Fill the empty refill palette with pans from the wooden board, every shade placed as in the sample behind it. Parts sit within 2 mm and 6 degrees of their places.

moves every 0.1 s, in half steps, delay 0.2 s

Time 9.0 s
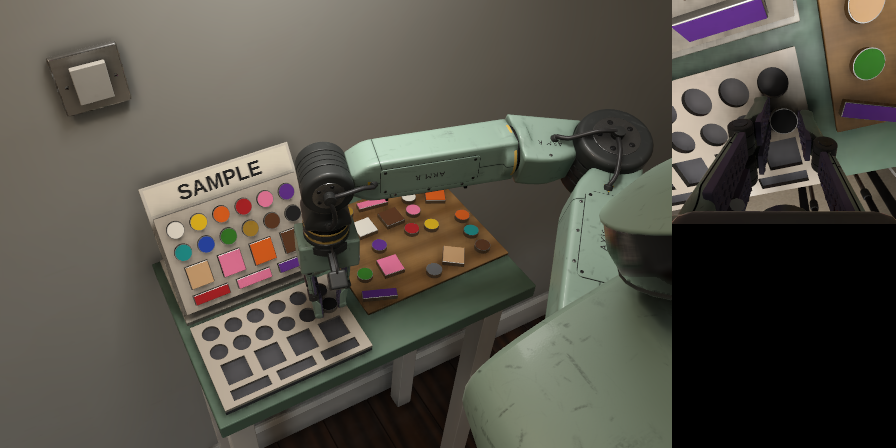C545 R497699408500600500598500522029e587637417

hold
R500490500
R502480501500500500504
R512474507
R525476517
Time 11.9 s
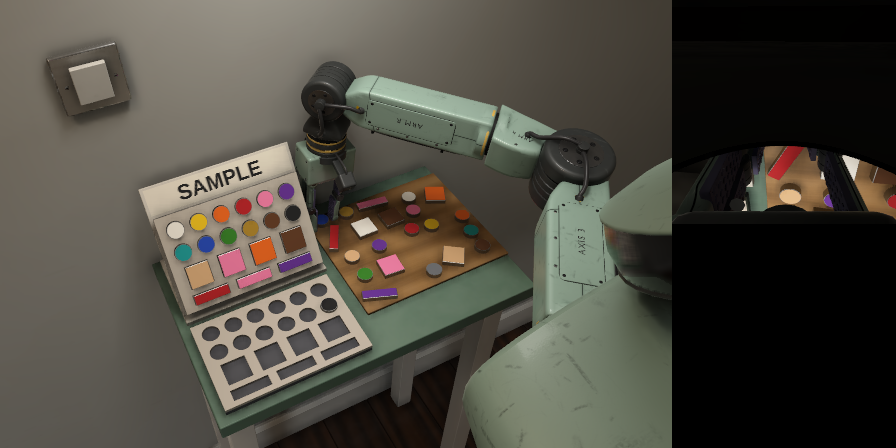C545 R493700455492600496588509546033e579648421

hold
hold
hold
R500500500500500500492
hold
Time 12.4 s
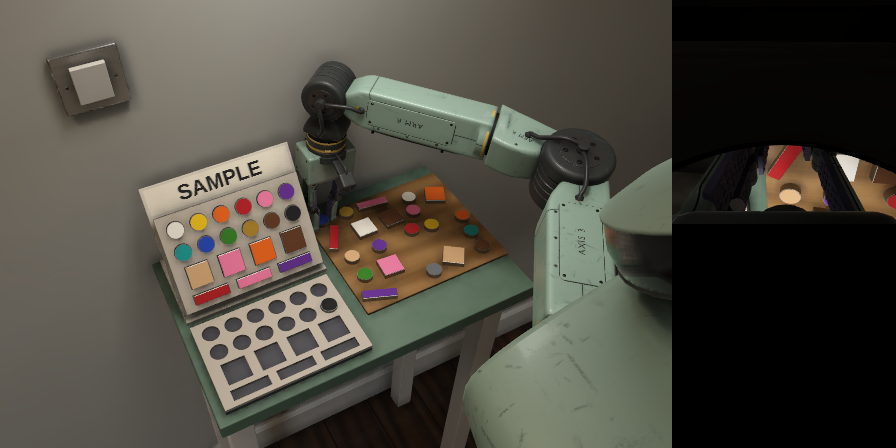C545 R493700455492600496588509546025e579648421

R500494500
R500482500500500500504
R506472494
R516470484
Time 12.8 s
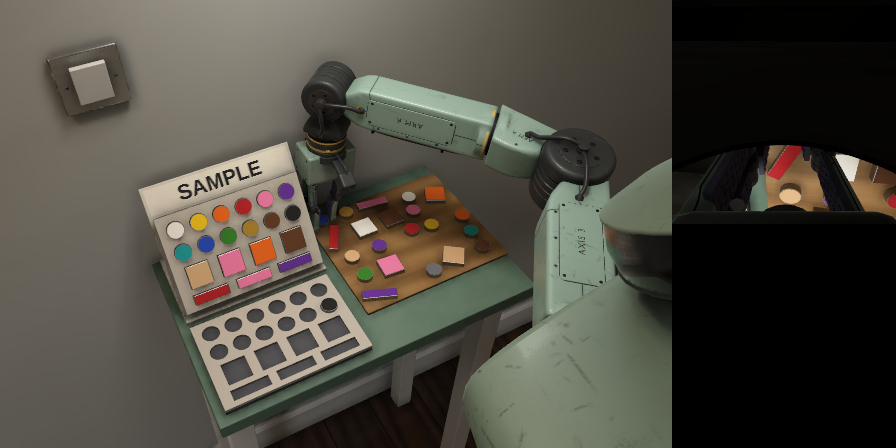C545 R493699455492600496588509546024e579647420

R531472467
R545480450501500498500
R552488433
R552494417
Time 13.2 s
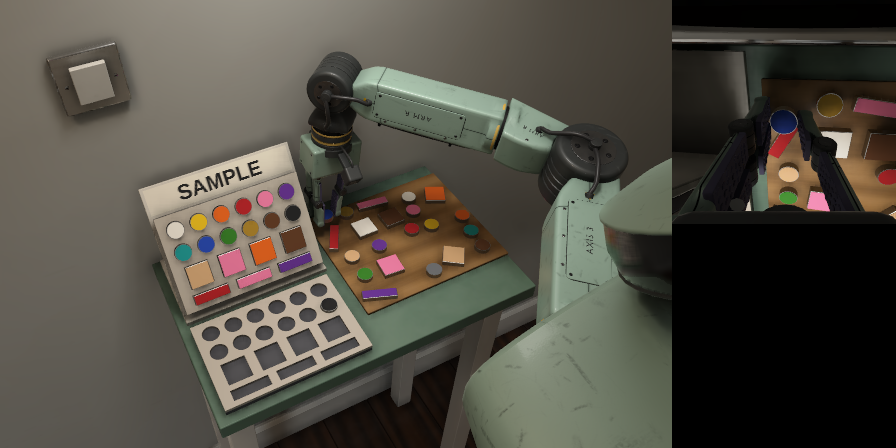C545 R496694451492600496588509546024e583644419

R540498406
R524500398
R500500396e513482489
R475502398499500497500e485480503
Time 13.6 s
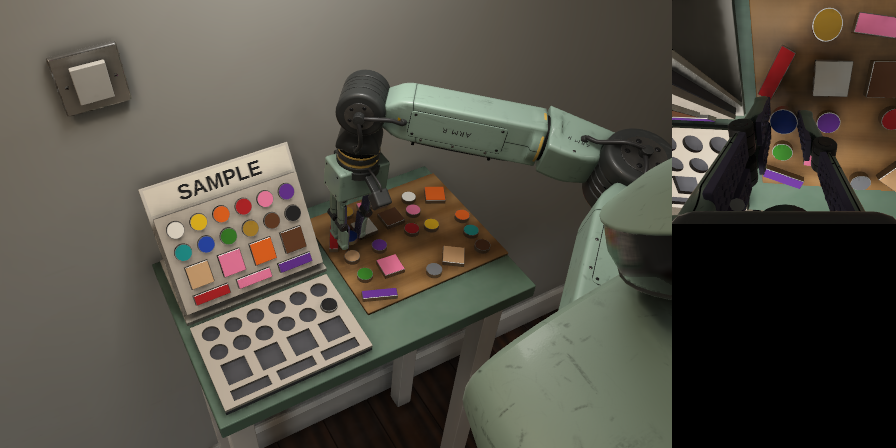C545 R506692435493600497588508546024e597643414

R453500406e454478515
R433500416
R421500425498500499500
R414500432
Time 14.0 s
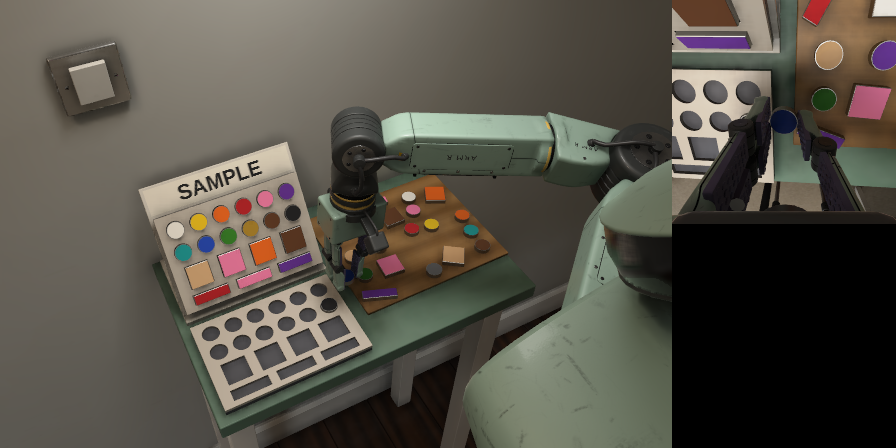C545 R500692412494600498588506546024e592638415

R409500438
R408500447500500500500
R410502453
R419508460
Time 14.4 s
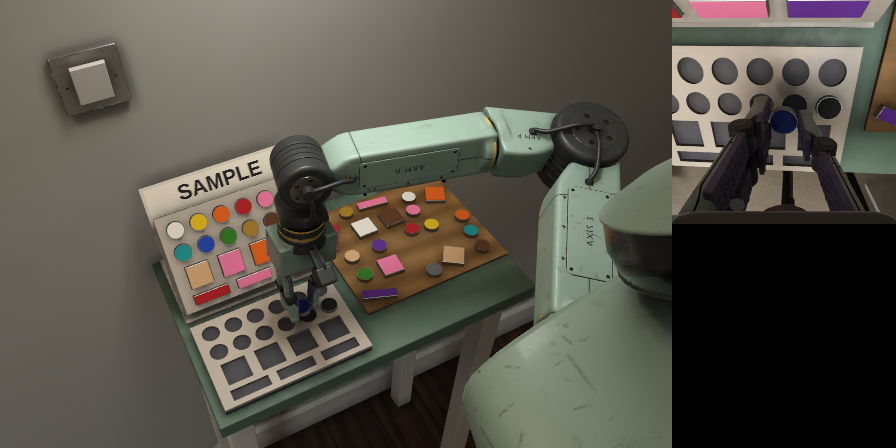C545 R485692400495600497588506546024e576635419

R438514471
R459516483
R477514492
hold
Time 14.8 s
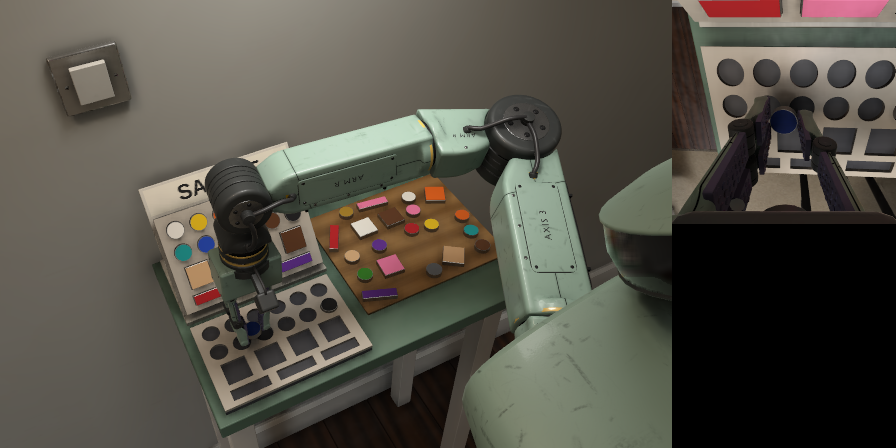C545 R467694391496600498588505546024e555634420

R498500499500500500500
hold
hold
R499506502
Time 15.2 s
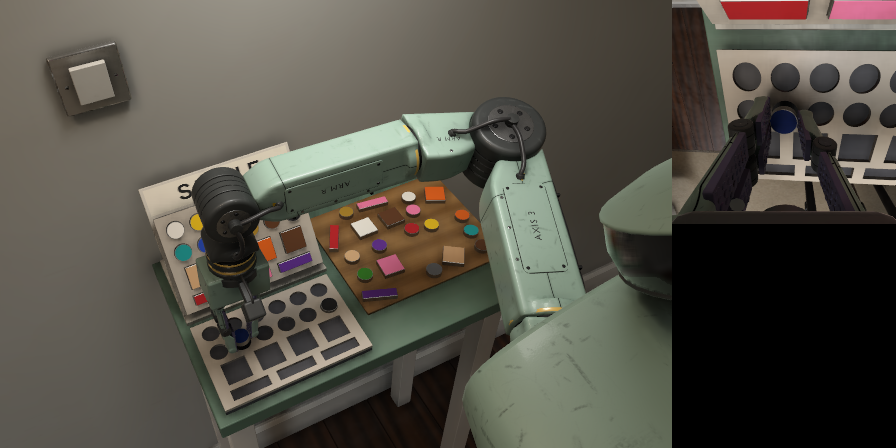C545 R465696391495600497588505546024e554635420

R501510503
R500512500
R500512500
R500510500
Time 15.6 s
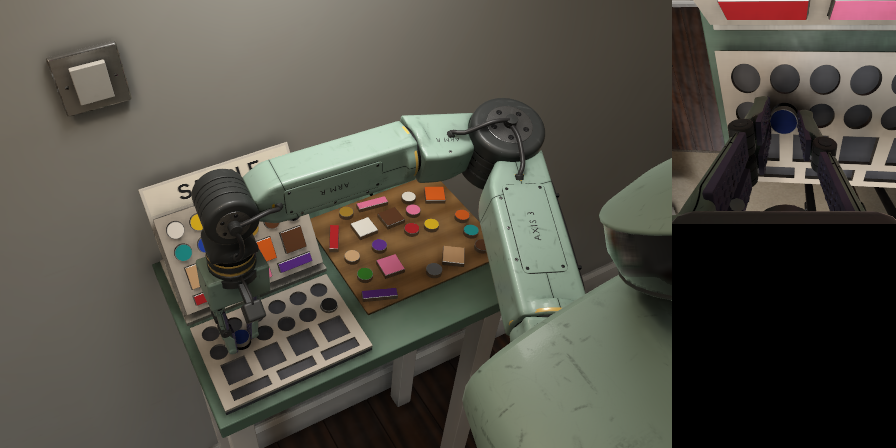C545 R465697391495600497588505546024e554636421

R500506500500500500510
R500502500500500500505
hold
hold
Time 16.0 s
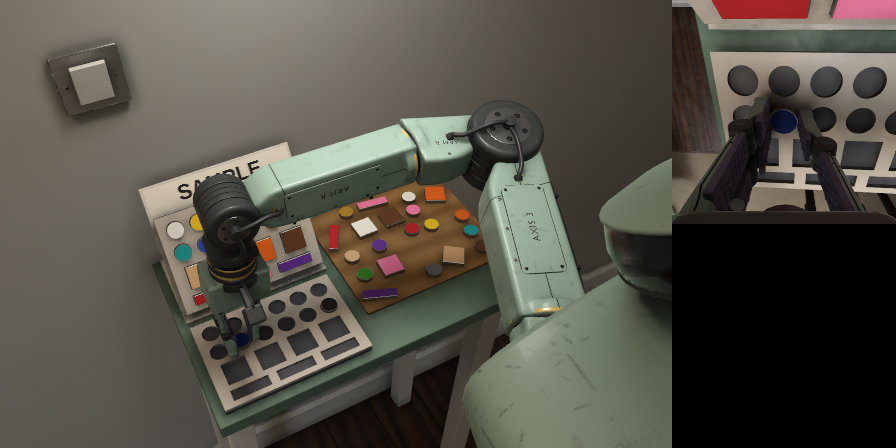C545 R465699391495600497588505546026e553636421

R500498500
R500490500
R503482502500500500504
R514476508
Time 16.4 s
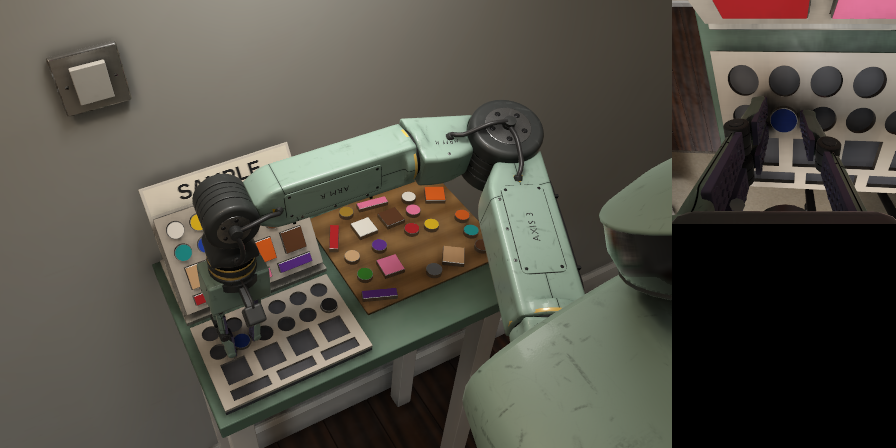C545 R465698391495600497588505546030e553636421

R528476519500502500500
R550482533500504500500
R569492544501506498500
R585498553501508498500
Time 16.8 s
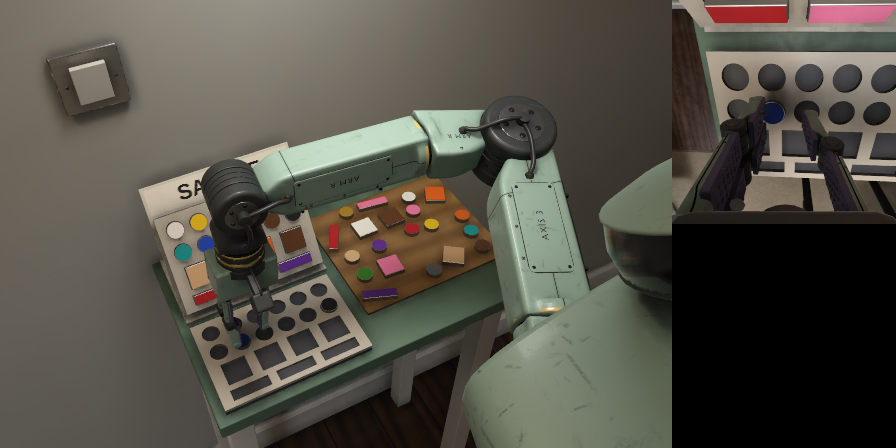C545 R471693395495600498589505545034e561634420

R591500559501508498500
R598500563499508497500
R598500563499508497500
R597500560501508498500
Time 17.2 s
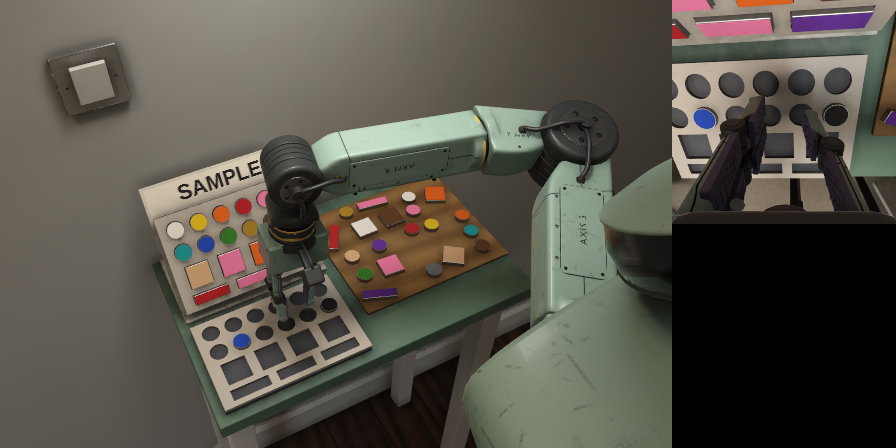C545 R486693405496600499591505541034e576635419

R596500562502508497500
R597500560500508496500
R594500561499508497500
R596500562501508498500
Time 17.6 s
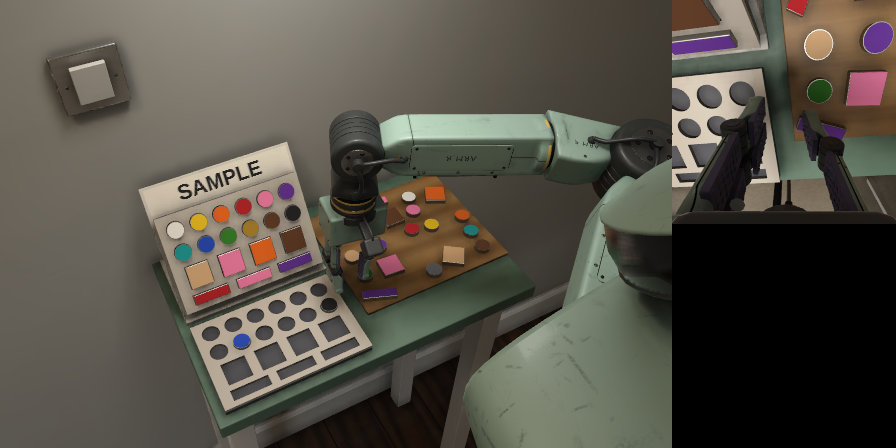C545 R509693419497600499594503535034e601638411

R594500561502508497500
R598500563502508497500
R598500563502508497500
R596500562501508498500e547500458
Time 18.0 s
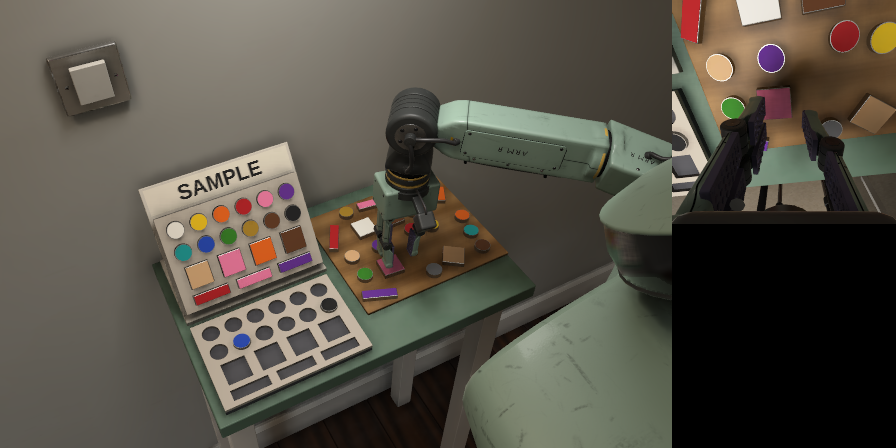C545 R529693431498600499596502529034e615641402

R594502561501508498500e541500461
R585506553499506497500e530506471
R571512545500506496500
R549516531
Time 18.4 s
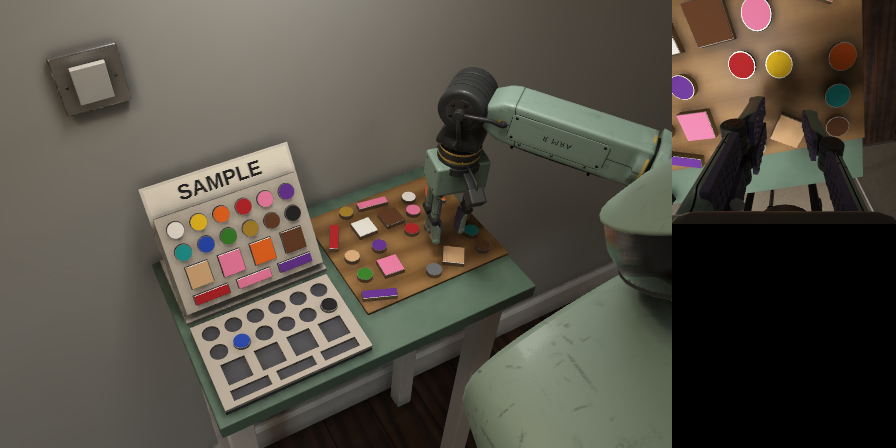C545 R549693444499600499597501524034e624642394

R532516521501504498500
R515510511
hold
R500500500
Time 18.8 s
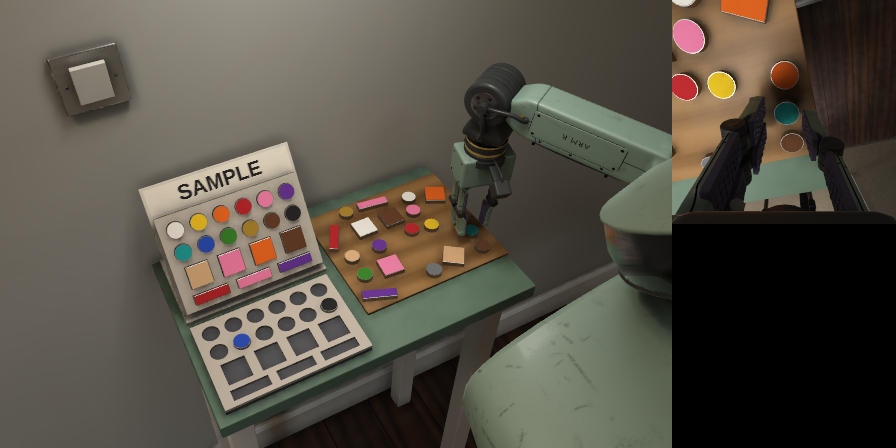C545 R557696448500600499598500522034e626644392

hold
R500502500
R499508497
R499516497
R501518498
R500516500
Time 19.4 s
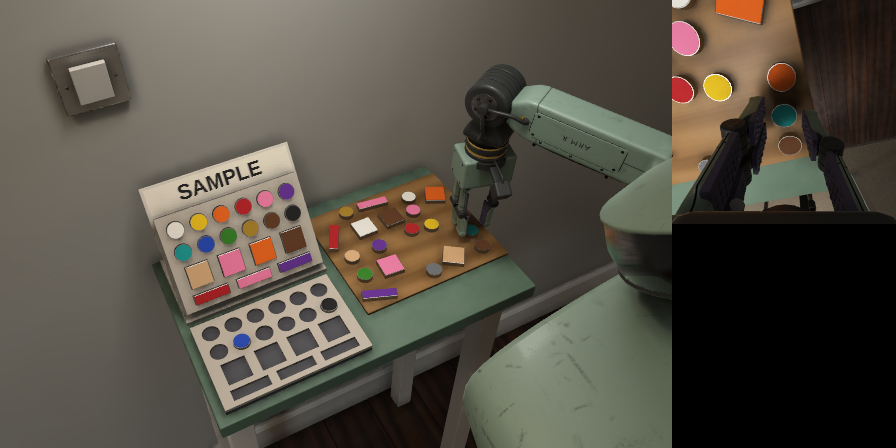C545 R557697448500600499598500522034e627645392

R500510500
hold
hold
R500500500500500500486
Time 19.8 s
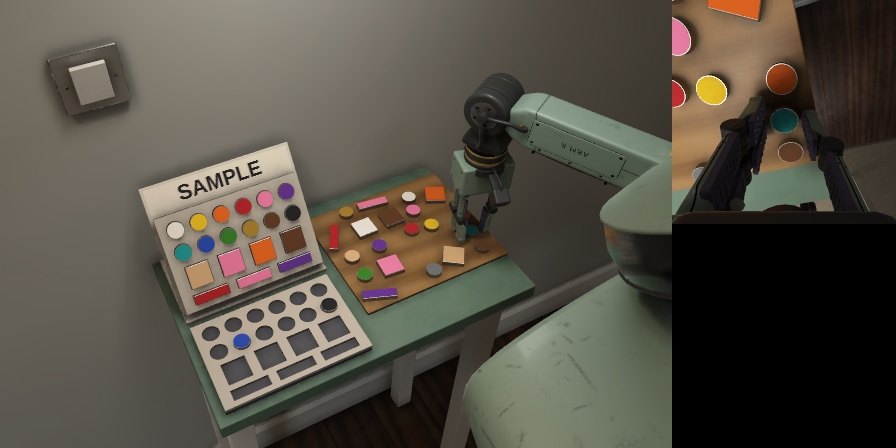C545 R557700448500600500598500522034e627646392

hold
hold
hold
hold
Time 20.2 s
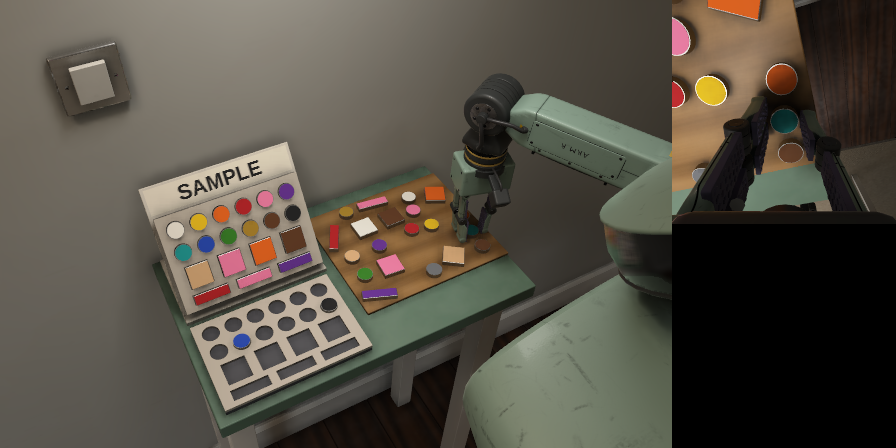C545 R557700448500600500598500522025e627646392

hold
R500498500500500500493
R500488500500500500504
R498476499
R486470492500504500500
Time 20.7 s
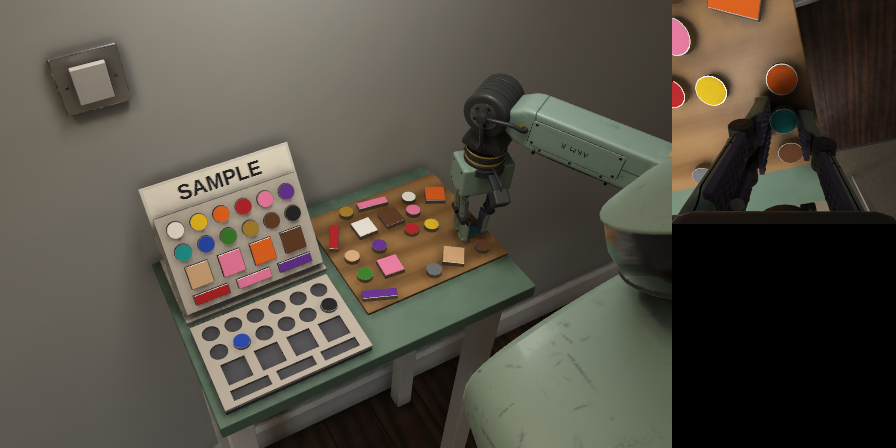C545 R557700448500600500598500522024e627646392

R472470481500508500500
R451476469500514500500
R434482458500520500500
R417492448500524500500
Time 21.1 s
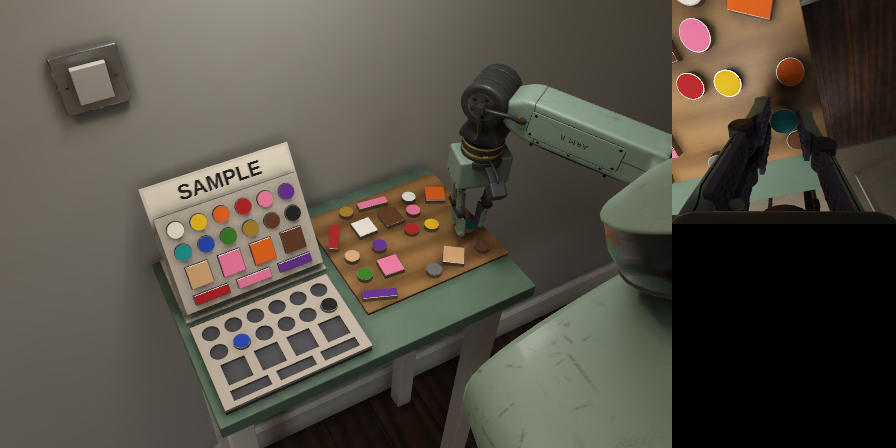C545 R554695446500600500598500519024e626643392

R408496443500528500500
R407500442500528500500
R405500441499528502500
R403500440499528502500
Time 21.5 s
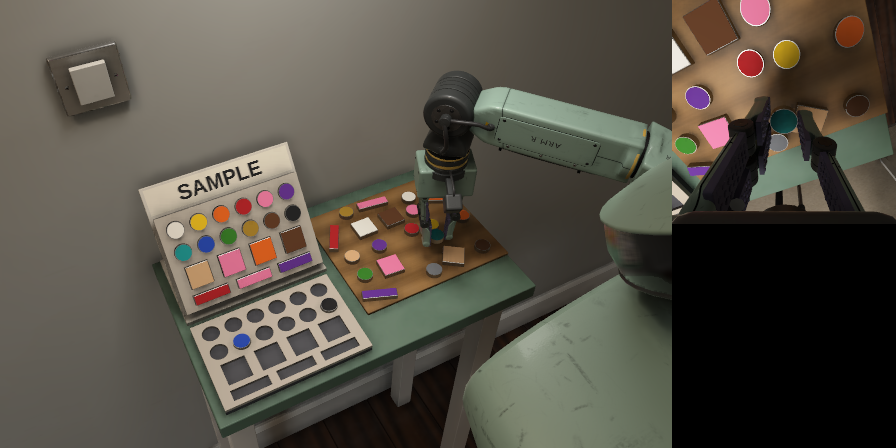C545 R538692436501600500600499502024e619638398

R405500441499530502500
R408500440499530502500
R407500442499528502500
R407500442500528500500
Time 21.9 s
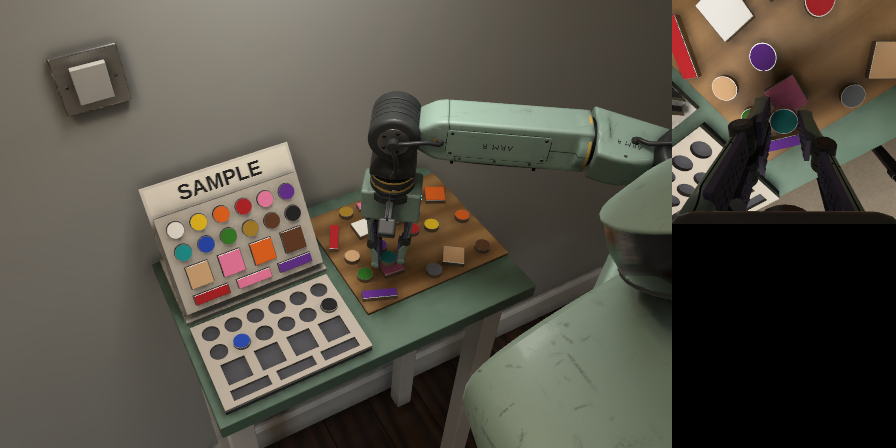C545 R515692423501600500598499479024e602632408

R407500442500528500500
R407500442499528502500e410494529
R407500442499528502500e404514530
R405500441501530503500
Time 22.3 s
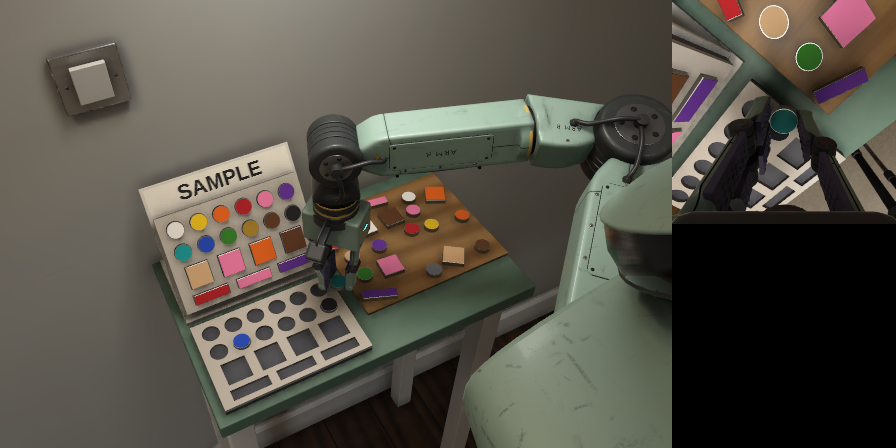C545 R496692410501600500591499460024e583628415

R405500441502530501500
R406500439500528500500
R407500442499528502500e395506502
R419506449501524503500e410526504
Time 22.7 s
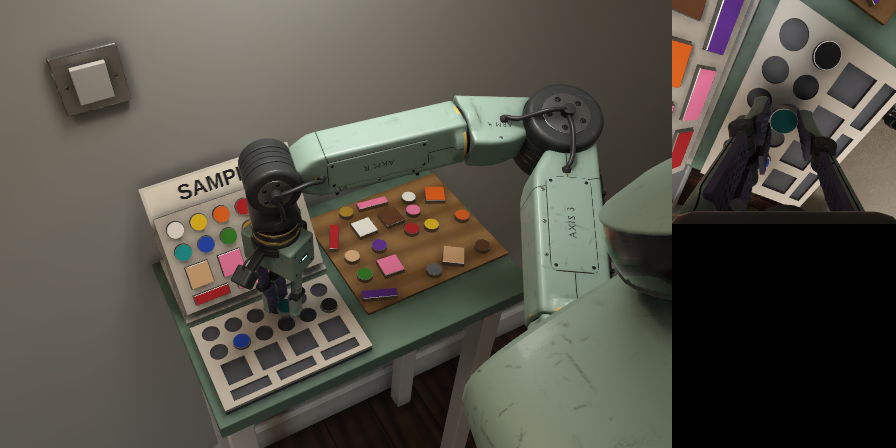C545 R476692398501600500581499441024e560627418

R433510457501520503500e424524500
R451514469499516502500
R469514482499510502500
R486510492
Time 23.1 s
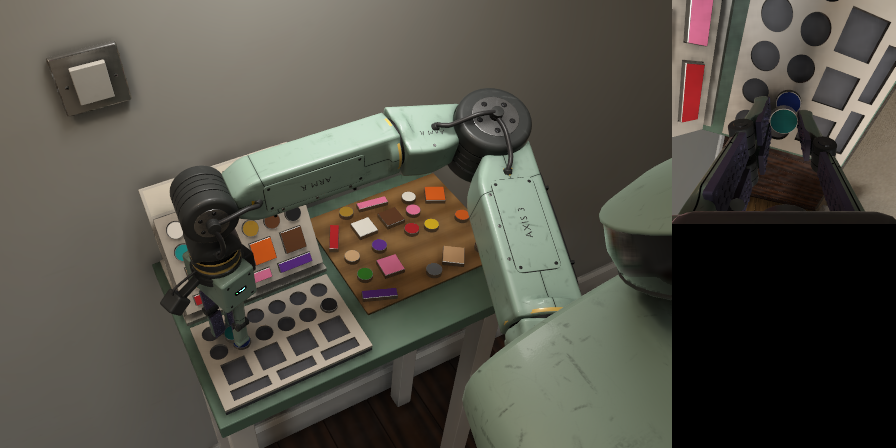C545 R459694388500600500570500429024e543631418

R497504498
R500500500500500500500
R500500500
hold
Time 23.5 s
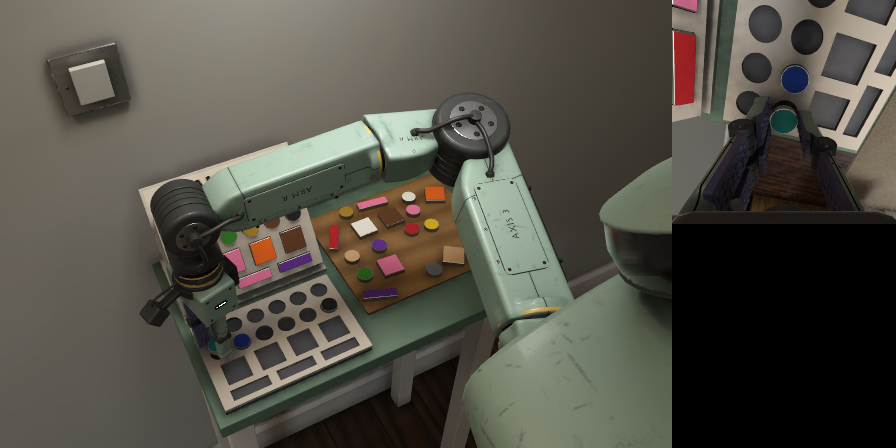C545 R457695387500600500568500426024e542631418

R500506500
R501512498
R501516498
R500514500
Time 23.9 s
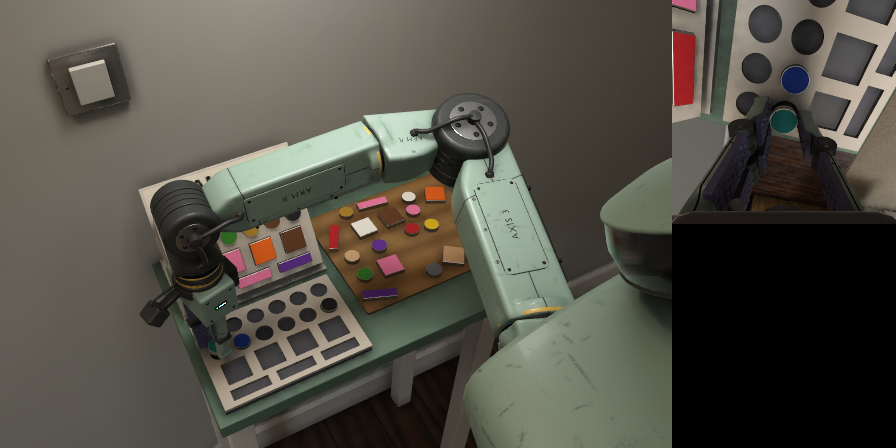C545 R457696387500600500568500426024e541631418

R500510500
R500506500500500500510
R500502500500500500506
hold
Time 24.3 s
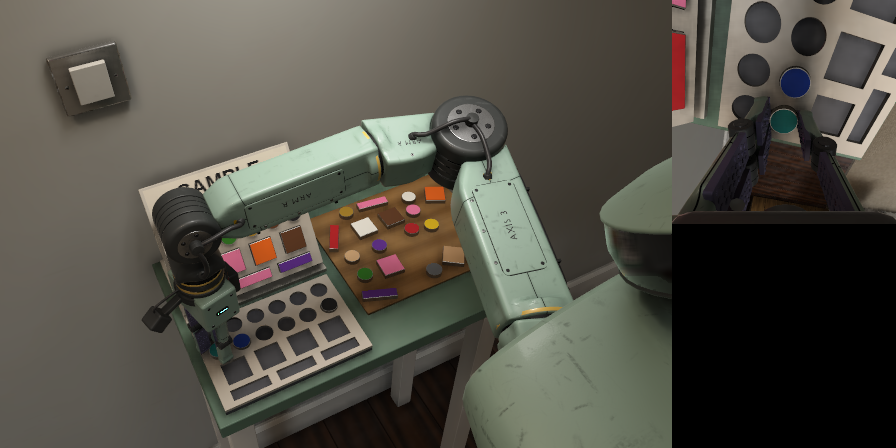C545 R457699386500600500568500426024e541633418

hold
R500500500
R500492500
R502482501500500500504
R514474508
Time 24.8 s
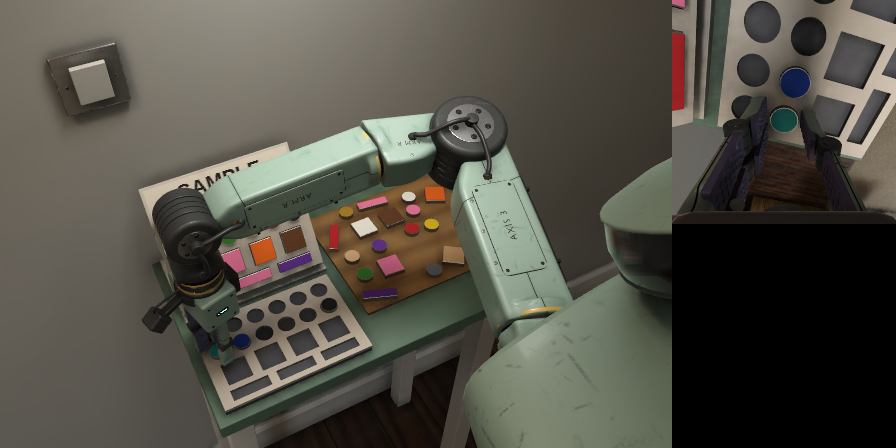C545 R457698386500600500568500426030e541633418

R530474515
R551480527
R570490538
R587496545
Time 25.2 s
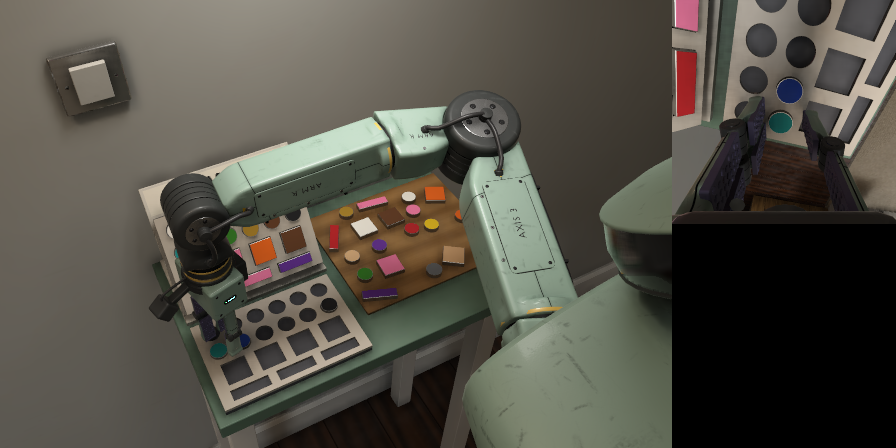C545 R461694388500600500568500426034e545631418

R594498549
R596500550
R597502551
R599500552
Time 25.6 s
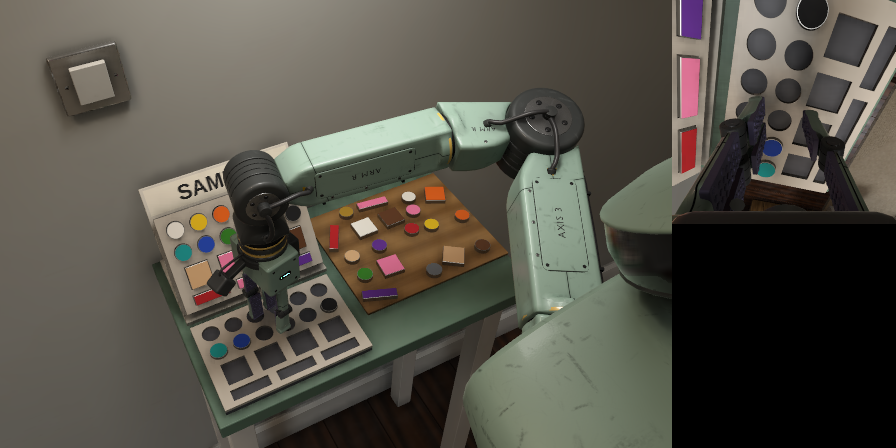C545 R479693398499600500568500426034e564631419

R597500551
R598500550
R597500551
R597500551
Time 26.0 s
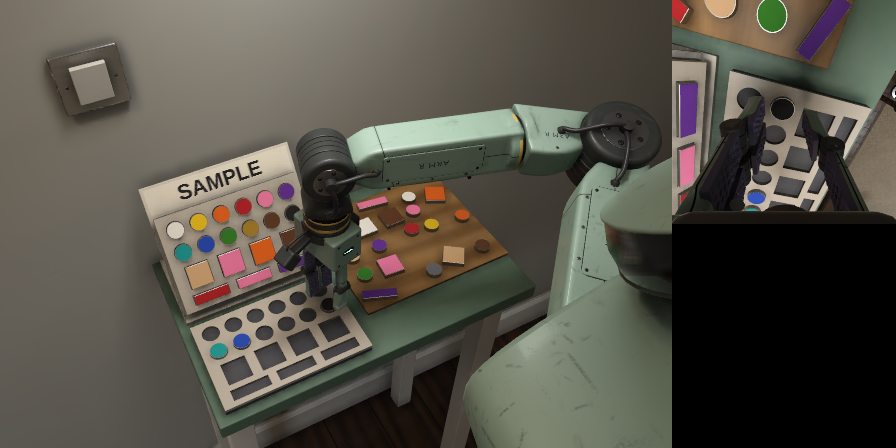C545 R500693408500600500568500426034e587633415

R597502551
R597500551
R597500551
R599500552
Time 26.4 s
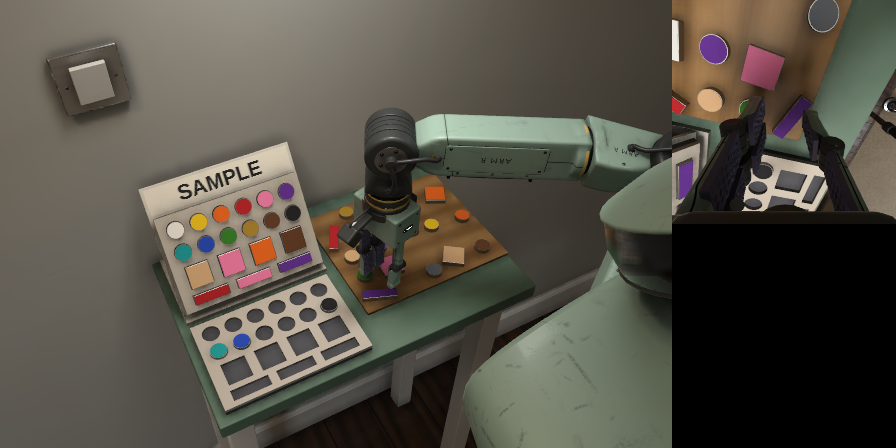C545 R523693420500600500568500427034e612638404

R599500552
R599500552
R594502549
R584506543
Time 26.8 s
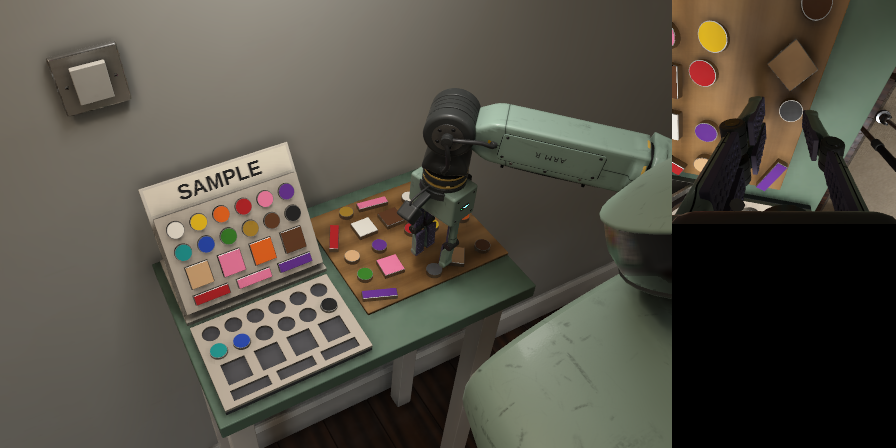C545 R543693431500600500568500427034e625642393

R571512536
R550514526
R533516519
R516510509
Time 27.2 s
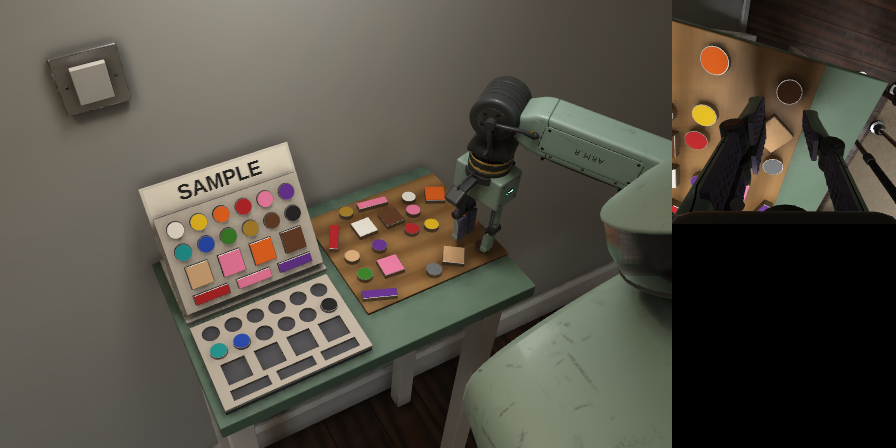C545 R558695438500600499568500426034e630644387

hold
hold
hold
hold
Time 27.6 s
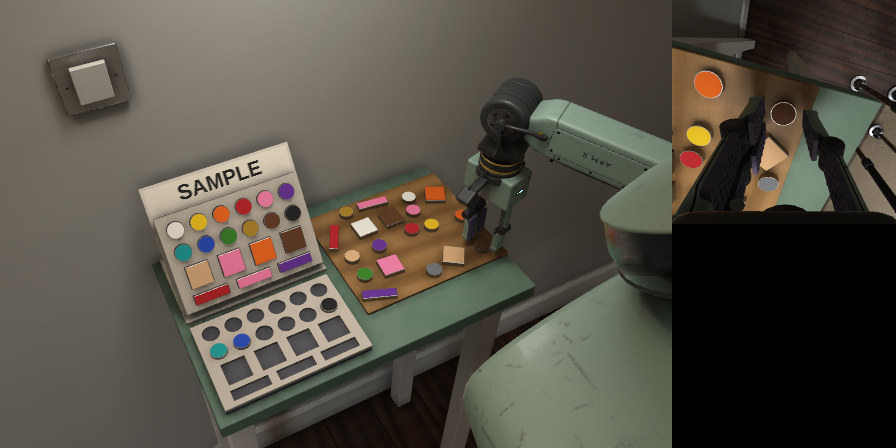C545 R561696439500600500568500426034e632645385

R499510502
R498518503
R499520502
R500514500
hold
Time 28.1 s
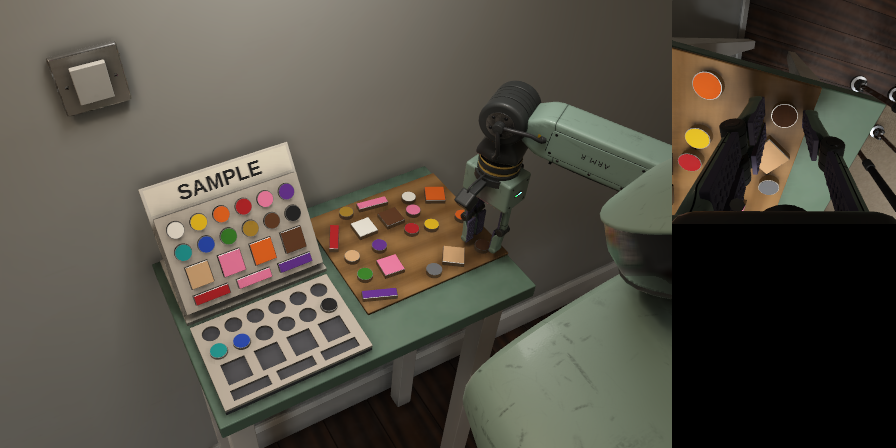C545 R560698440500600500568500426034e632646385

R500504500
hold
R500500500500500500486
hold
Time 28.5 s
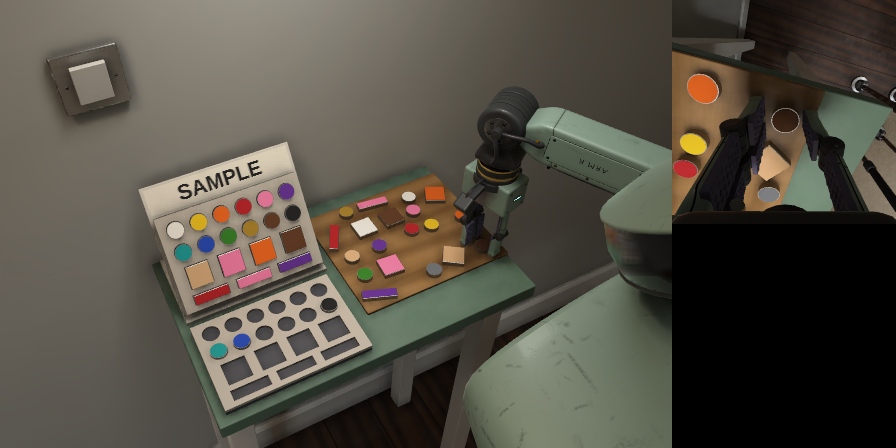C545 R560700440500600500568500426034e632647385

hold
hold
R500500500500500500492
hold
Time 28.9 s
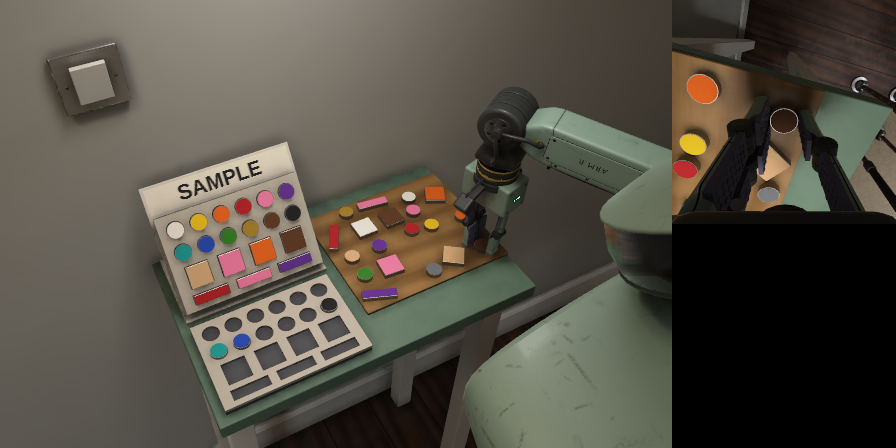C545 R560700440500600500568500426025e632647385

R500494500
R500482500500500500504
R493472496
R481470489500498500500
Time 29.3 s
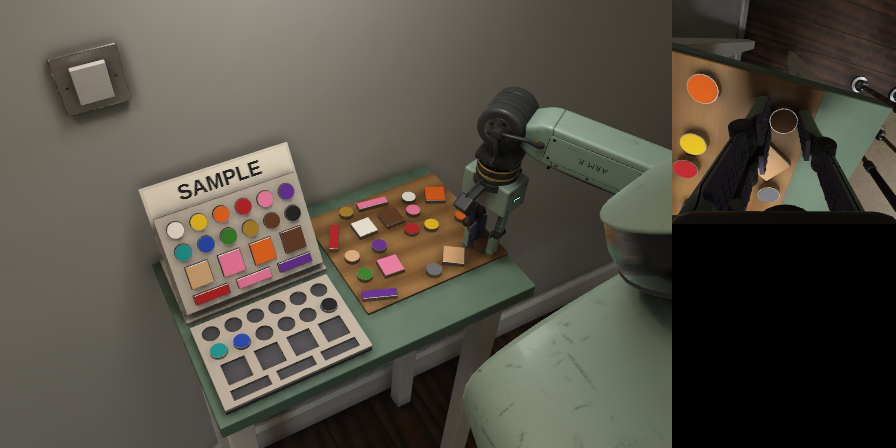C545 R560700440500600500568500426024e632647385

R461474480500496500500
R439480470500492500500
R421488461500492500500
R410494453500490500500
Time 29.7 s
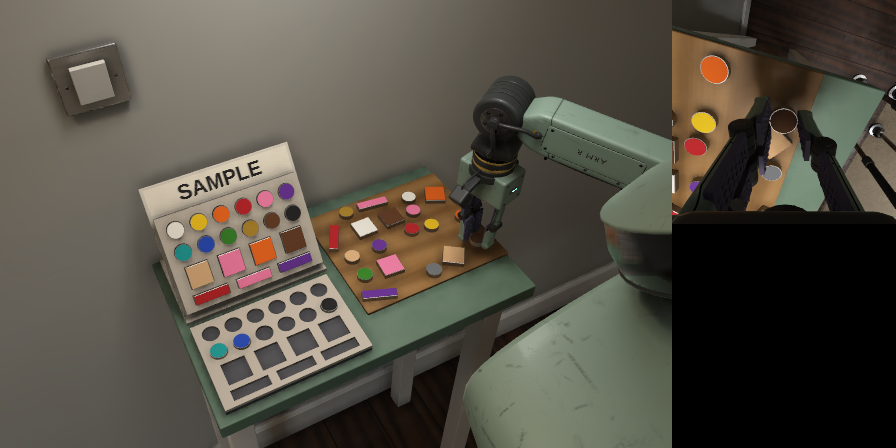C545 R556694437500600500569500427024e630644387

R406498451499490502500
R406500451499490502500
R404500450499490502500
R402500450499490502500
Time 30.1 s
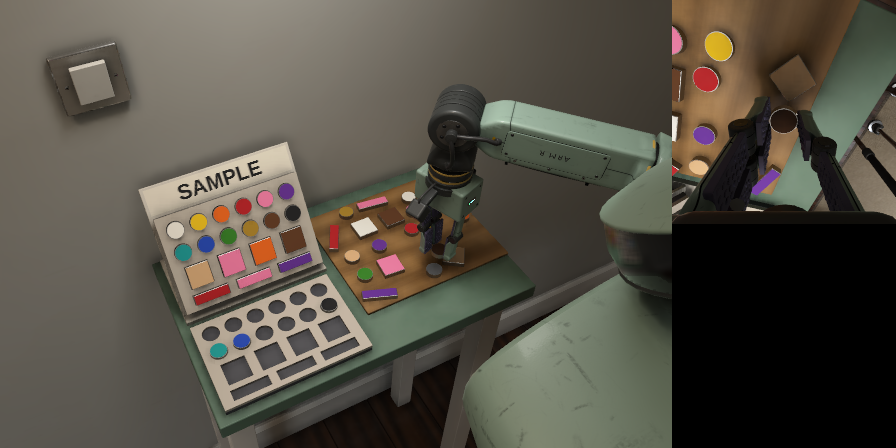C545 R536692427500600500574500433024e619640398

R402500450499490502500
R406500451500490500500
R404500450500490500500
R403500449499490502500
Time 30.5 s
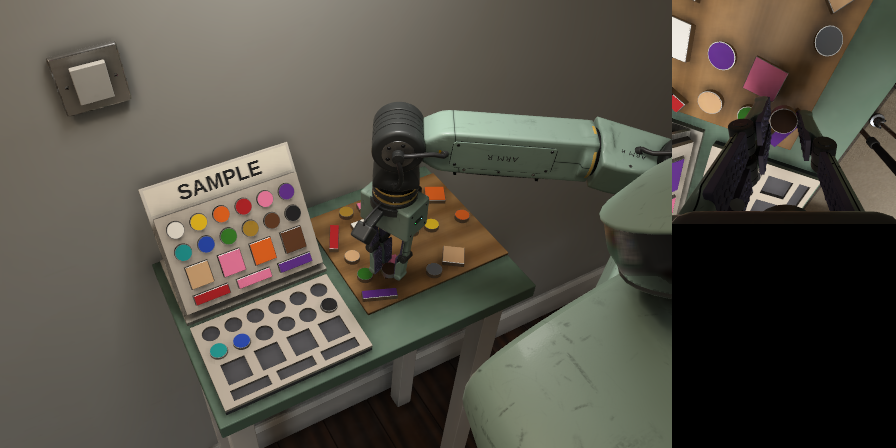C545 R518692418500600500578500438024e607637407

R410504455499490502500
R420508459499492502500
R439512470501494503500
R457516478
